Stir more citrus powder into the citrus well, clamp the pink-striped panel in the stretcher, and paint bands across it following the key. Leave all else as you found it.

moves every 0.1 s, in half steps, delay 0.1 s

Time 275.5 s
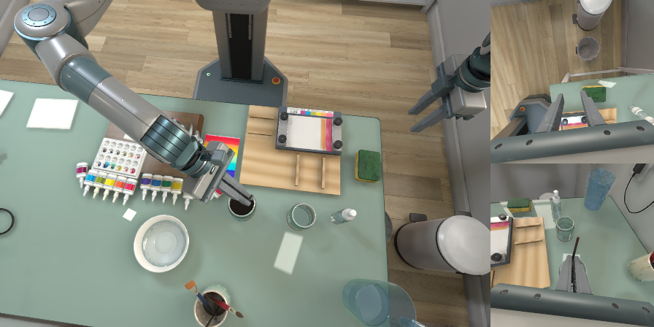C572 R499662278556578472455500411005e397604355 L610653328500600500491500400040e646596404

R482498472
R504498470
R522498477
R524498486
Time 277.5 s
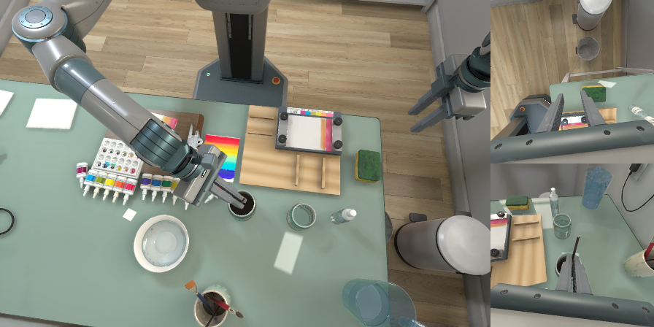C572 R496661275556578472455500411005e398605354 L610653328500600500491500400040e646596404

R504378511500502500500e509430508
R482372524500504500500e486422517
R453386539500508500500
R410430553500514500500
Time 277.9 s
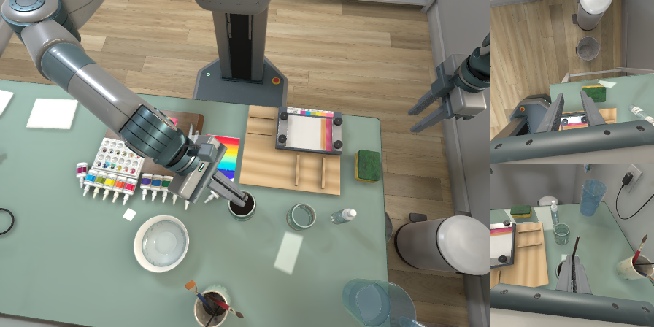C572 R497647276556578471455500411005e398596355 L610653328500600500491500400040e646596404

R375470563498518499500
R351502571500520497500
R340516575500520497500
R337522578501520498500e356500594
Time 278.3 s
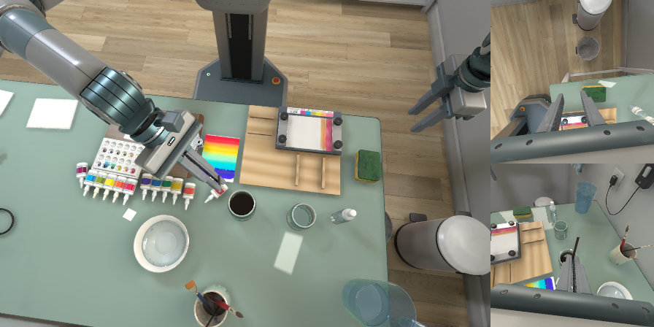C572 R478640285553577465446499416005e375589367 L610653328500600500491500400040e646596404

R337524578500522500500e362504602
R337524578500522500500e370508608
R336524580501522498500e375518614
R334524579500522497500e381524622
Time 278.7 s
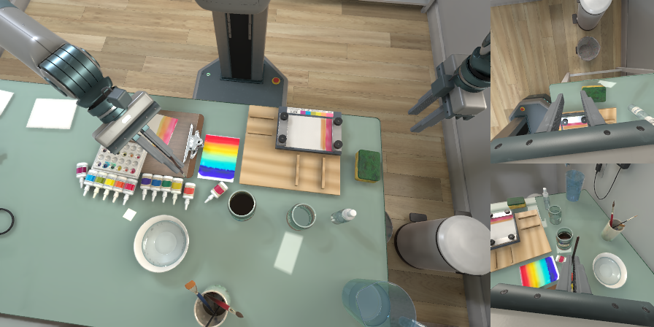C572 R454643296549576459437499423005e354590383 L610653328500600500491500400040e646596404

R334524579500522497500e388528630
R334524579497522497500e395534637
R337526578500522497500e406538640
R348530574500520497500e418540637
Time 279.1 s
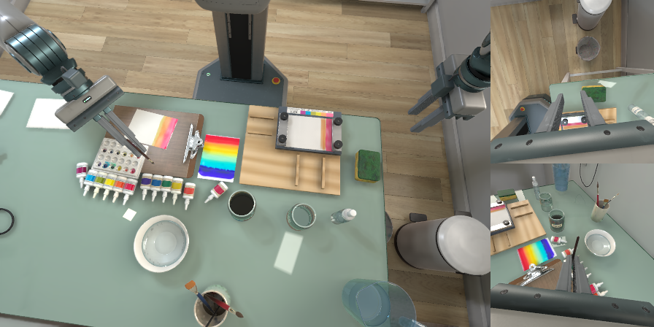C572 R432647306546575453429499429005e341593398 L610653328500600500491500400040e646596404

R363536566500516497500
R389548553498512499500
R413558543
R436564530
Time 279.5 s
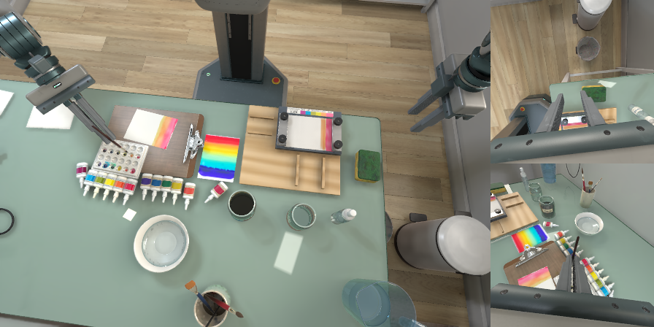C572 R410652316543574448423500436005e329599418 L610653328500600500491500400040e646596404

R455560523500502500500
R473542514500502500500
hold
hold
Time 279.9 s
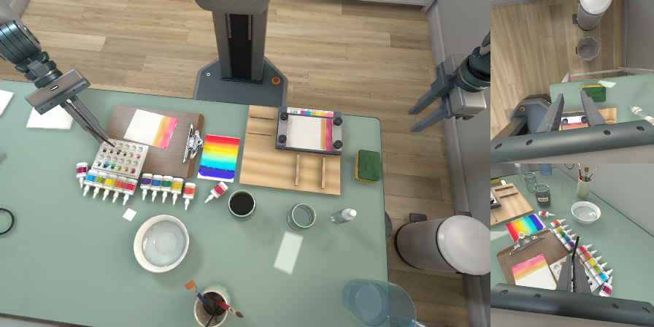C572 R402662319542574447422500438005e326605426 L610653328500600500491500400040e646596404

hold
R500500503
hold
hold
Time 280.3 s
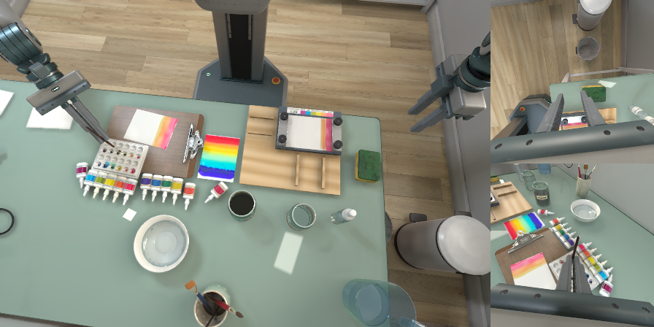C572 R401662320542574447421500438005e326605426 L610653328500600500491500400040e646596404

hold
hold
R502500501
hold
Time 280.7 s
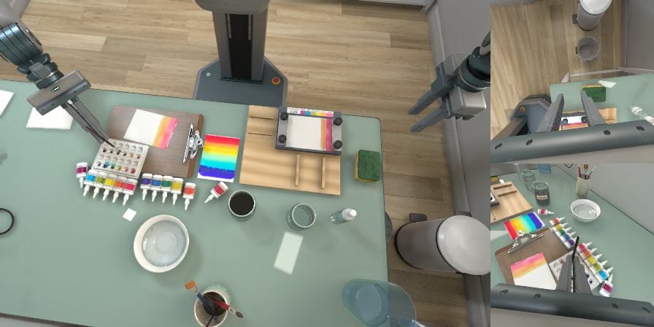C572 R401662320542574447421500438005e326605426 L610653328500600500491500400040e646596404

hold
hold
hold
R499508502498500499500
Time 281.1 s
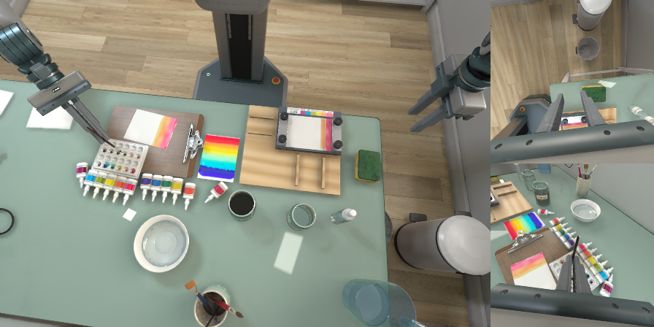C572 R401663320542574447421500438005e326605426 L610653328500600500491500400040e646596404

R497518503
R497526503497500497500
R497524503
R500520503
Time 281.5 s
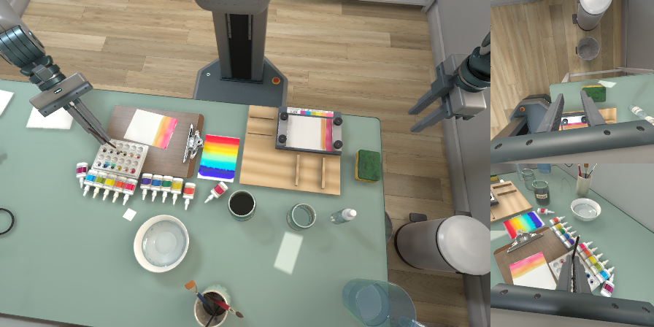C572 R401665320542573447421500438005e326607426 L610653328500600500491500400040e646596404

R500516503
R500512503
hold
hold
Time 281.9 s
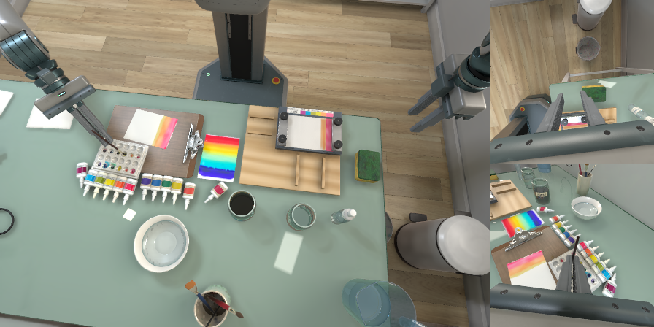C572 R401668320543573446421500438005e326608426 L610653328500600500491500400040e646596404

hold
hold
hold
hold
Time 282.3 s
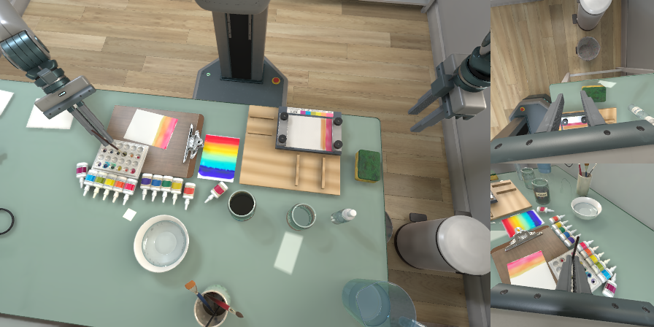C572 R401668320543573446421500438005e325608426 L610653328500600500491500400040e646596404

hold
R499480502e504488493
R502454501e503476497
R509412502502498501500
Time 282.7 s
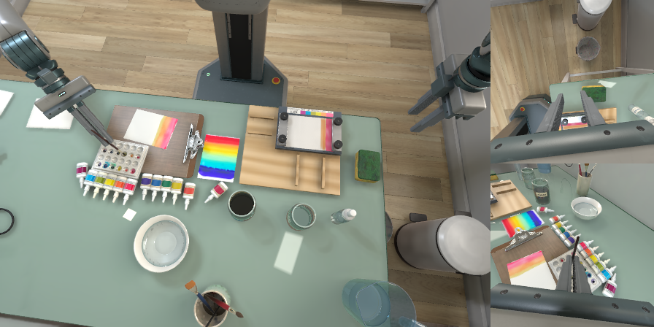C572 R401667320543573446421500438005e325607426 L610653328500600500491500400040e646596404

R526384503502496501500
R570394503502490501500
R617424503502482501500
R652458504502476501500e544454402
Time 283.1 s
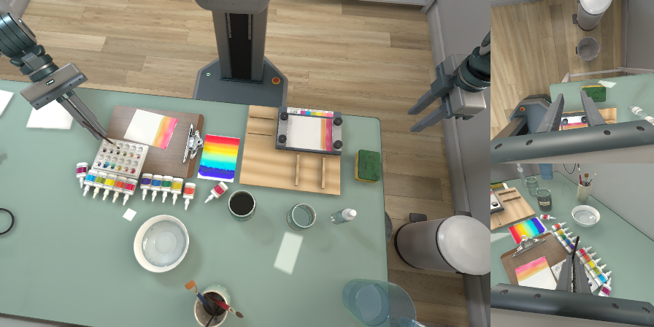C572 R406652320543573448423500436005e327601422 L610653328500600500491500400040e646596404

R672480505502474501500
R680490505502472501500
R683494508502472501500
R683496508500472500500e583470374
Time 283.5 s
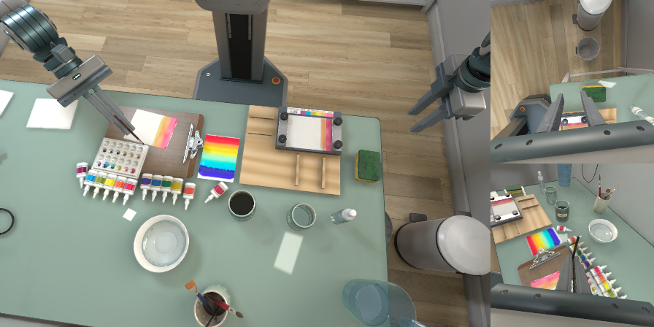C572 R428649320548574454431500428005e334596410 L610653328500600500491500400040e646596404

R683496508500472500500e593472374
R683496508498472499500e600474378
R683496508501472498500e608478382
R681496509500472497500e617484386
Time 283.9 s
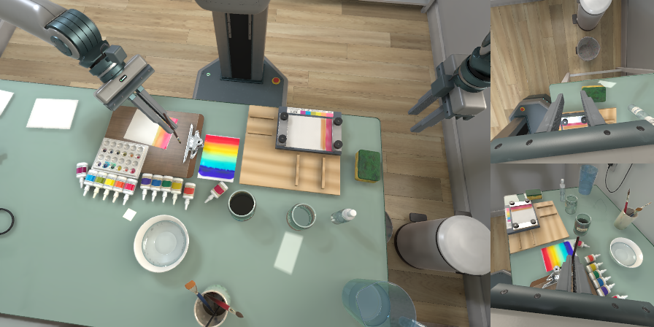C572 R456648321554575462442500418005e347591391 L610653328500600500491500400040e646596404

R680496508500472497500e623490391
R679496510500472497500e628496398
R679496510498472496500e633500405
R679496510498472496500e638508411
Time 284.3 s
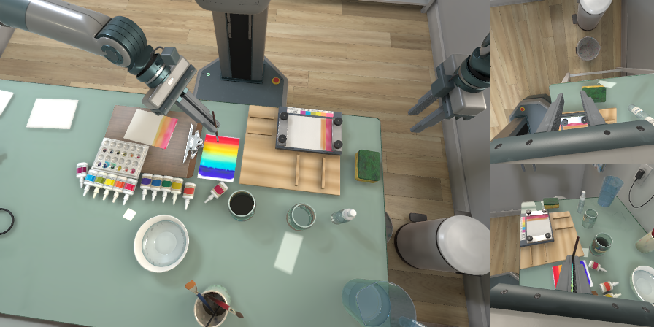C572 R486648322560575472456501410005e370588371 L610653328500600500491500400040e646596404

R679496510498472496500e639512420
R677496508497472495500e643520426
R677496508497472495500e647522435
R676496510497472495500e649532441
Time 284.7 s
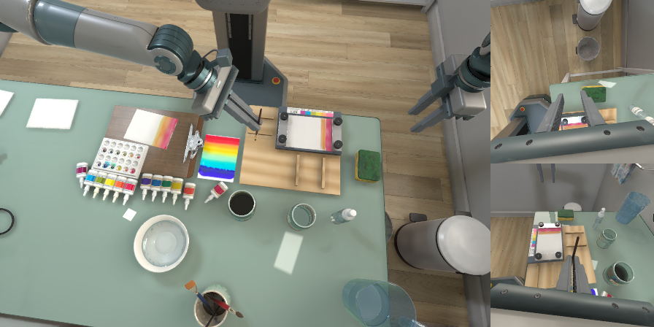C572 R513648323565574480470501405005e391590359 L610653328500600500491500400040e646596404

R673498510498474493500e650536450
R660506507498476493500
R640520503498482493500
R612538499497488495500
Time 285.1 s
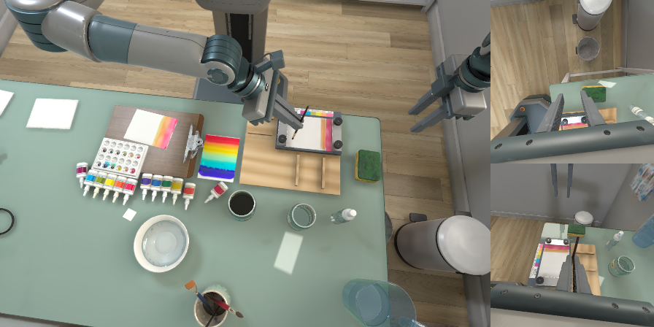C572 R539649324569572489484501401005e413595352 L610653328500600500491500400040e646596404

R588554494498492496500
R563560492
R546558491
R528540494
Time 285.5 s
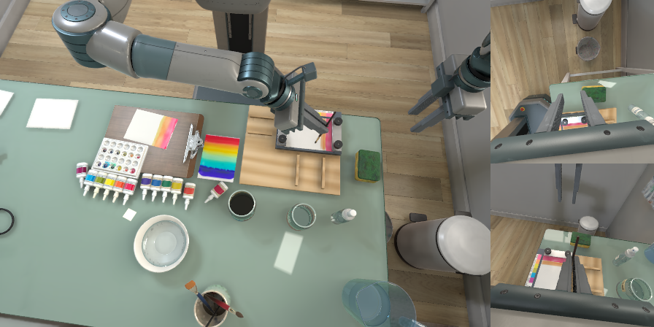C572 R553656323570571492489501401005e424603350 L610653328500600500491500400040e646596404

R514522499
hold
hold
hold
